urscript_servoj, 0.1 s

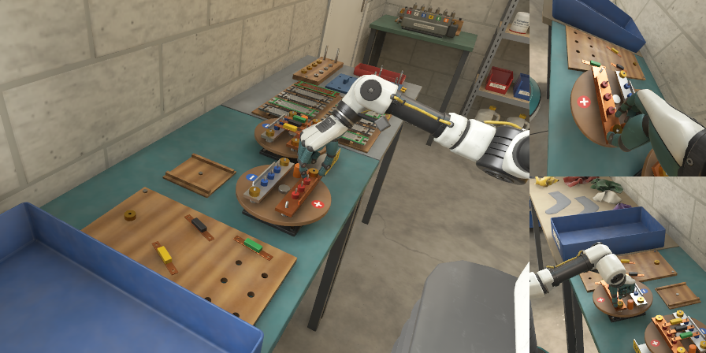R joints 8 58 100 83 -75 -42, 437 -411 85, 0 0 -100, 65 76 0, 19, tips 15 23 125, 16 70 125, 7 43 74, -10 40 66, -21 39 59. Torso joints 396. Base. Camera 226 374 598, 33 -76 -56, -88 -46 12
servoj([0.1456, 1.0049, 1.7481, 1.4497, -1.3018, -0.7278])
rq_move(205)
set_thumb([0.015, 0.023, 0.125])
set_index([0.016, 0.070, 0.125])
set_middle([0.007, 0.043, 0.074])
set_ring([-0.010, 0.040, 0.066])
set_little([-0.021, 0.039, 0.059])
set_torso([0.396])
set_base([0.000, 0.000, 0.0000])

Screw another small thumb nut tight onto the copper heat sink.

servoj([0.1756, 0.9488, 1.7588, 1.3948, -1.3387, -0.7045])
rq_move(206)
set_thumb([0.015, 0.024, 0.125])
set_index([0.015, 0.070, 0.125])
set_middle([0.007, 0.044, 0.074])
